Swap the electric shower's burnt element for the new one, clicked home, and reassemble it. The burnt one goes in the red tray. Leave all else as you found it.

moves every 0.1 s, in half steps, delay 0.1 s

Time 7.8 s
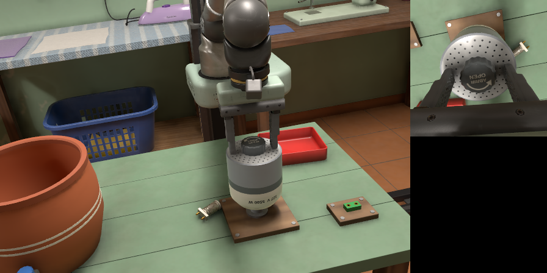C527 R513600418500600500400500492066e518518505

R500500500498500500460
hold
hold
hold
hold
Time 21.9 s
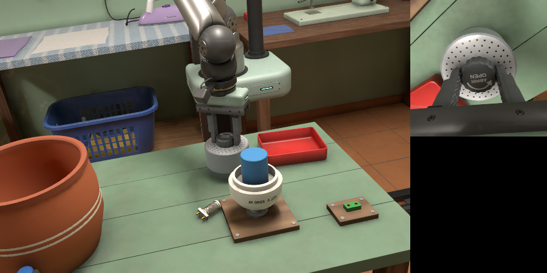C527 R501621462500600501408500539045e468506526

R500510500
hold
hold
hold
R498500500500502500513
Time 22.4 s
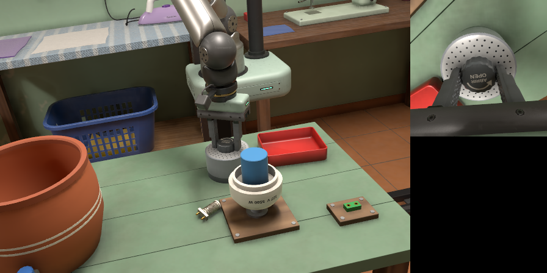C527 R501623462500600500408500539045e468507524

hold
R500500500
hold
hold
hold
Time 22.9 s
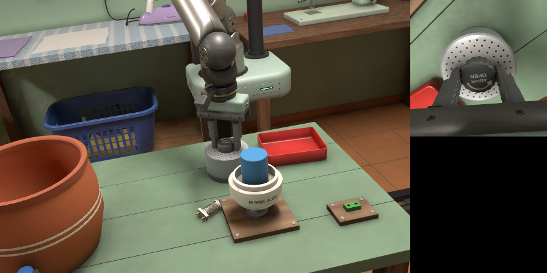C527 R501623462500600500408500539045e468507524

hold
hold
R500490500
R500474500
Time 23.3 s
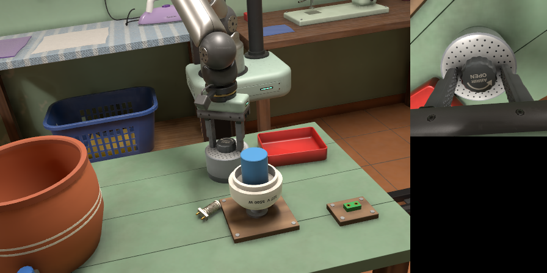C527 R501623462500600500408500539058e468507524

R501450490500500500514
R508422471500502500500
R513410449500504500500
R520416426500506500500
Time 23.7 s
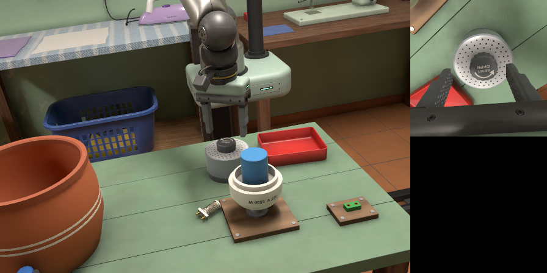C527 R502609458500600500408500540072e470504528

R523426408500508500500
R525434403500510500500
R526444399500510500500
R529458395500508500500
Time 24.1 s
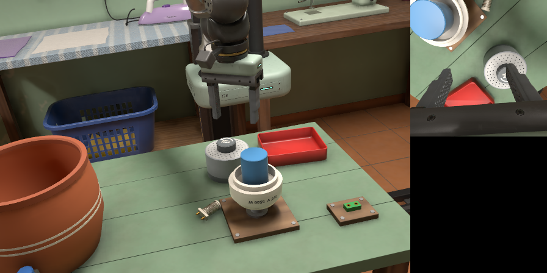C527 R507593438500600500411500546072e474508520

R525486405498508500500
R518526426498506502500e525562437
R510560453500504502500
R505586478500504500500
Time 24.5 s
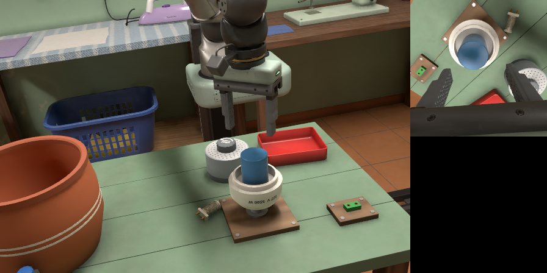C527 R513594420500600500414500551072e482521505

R501580494
R500554500
R500528502
R500510500
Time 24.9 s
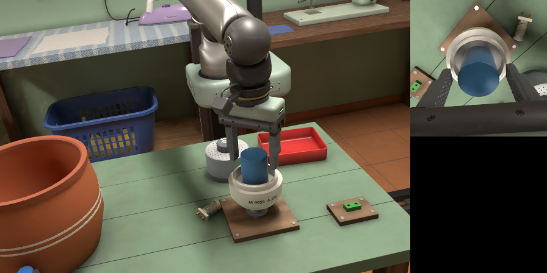C527 R513608418500600501415500552072e482528500

R500502500498500500460
hold
hold
hold
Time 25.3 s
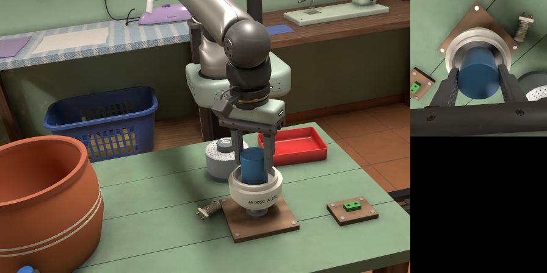C527 R513609418500600500415500552049e482528500

hold
hold
R500486500
R500468500
R500440500
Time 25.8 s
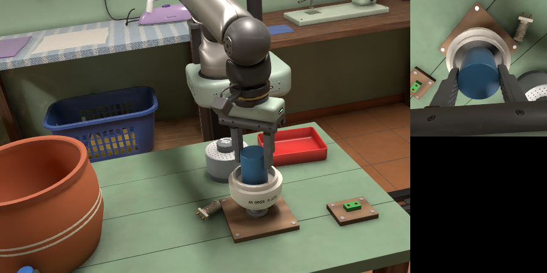C527 R513607418500600499415500552049e482527501

R502420500
R512418504502502500500
R523434509502504500500
R544474516500506500500
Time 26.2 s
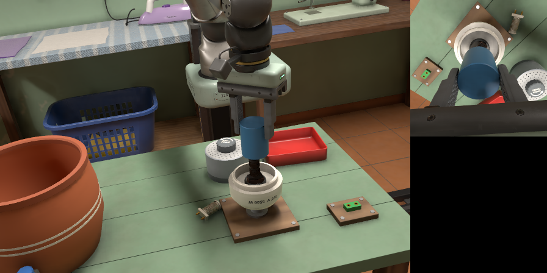C527 R515591419500600500415500553049e484522503

R560518522500506500500
R571556526500506500500
R573576526500508500500
R573586528500508500500e520516485
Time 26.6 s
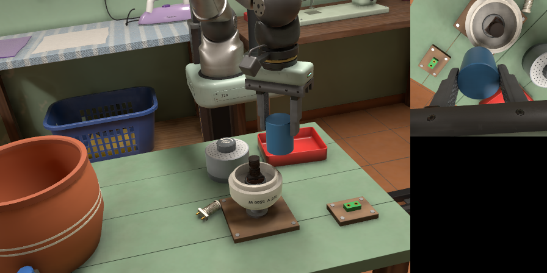C527 R528596424500600500418500557049e489520504

R573590526500508500500e523522481
R567590525498508500500e529524480
R560590522500508500500
R539580513500506500500
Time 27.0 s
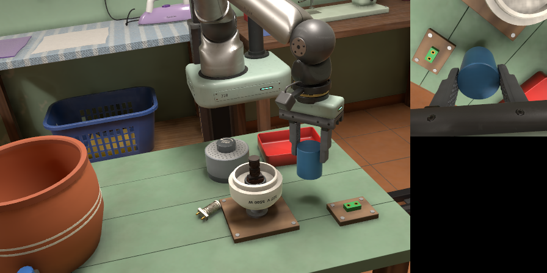C527 R542614430499600500421500561049e495524500

R519566507
R506544503
R502526500
R500510500
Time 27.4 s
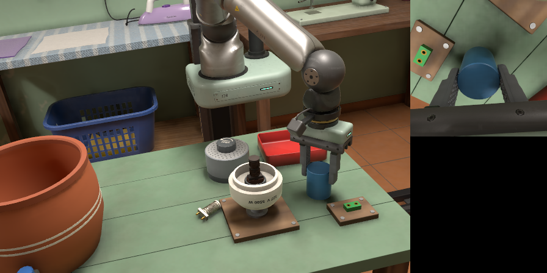C527 R547629432499600500423500563049e498530496

hold
hold
R500500500500500500513
hold
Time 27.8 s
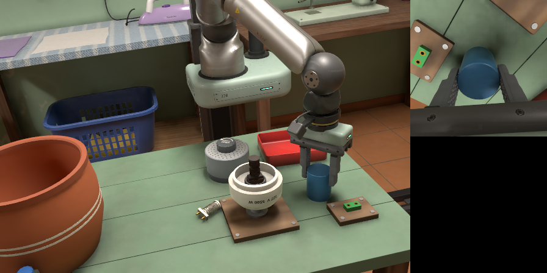C527 R547630432500600500423500563052e499530496

hold
hold
R500490500
R500472500
R494444497
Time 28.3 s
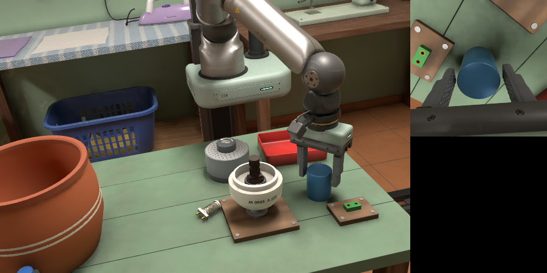C527 R548629432499600500423500563062e499530496

R485412494500502500500
R463398487500506500500
R437404477500508500500
R414420468502508500500
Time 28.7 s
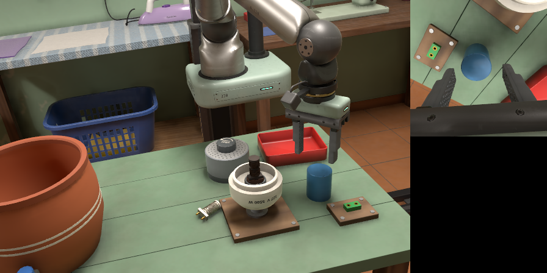C527 R543612430499600499424500565062e496523501

R400434464502508498500
R400456464500506498478e457506504
R406474465500506500500e462514497
R429496474e475516493
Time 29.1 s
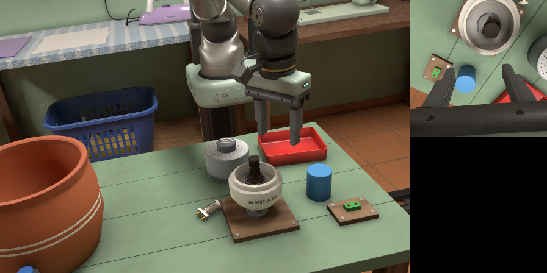C527 R523597422500600500428500569061e488521504

R463520487
R486526496
R496514497
hold
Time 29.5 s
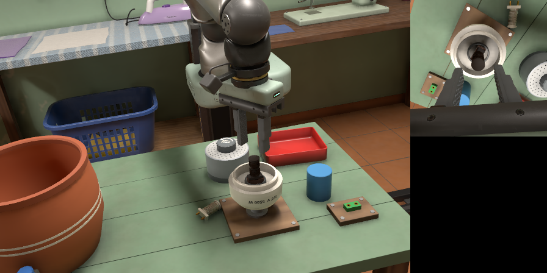C527 R513600418500600500429500570040e484524502

hold
R502510500
R502524500
R502538500
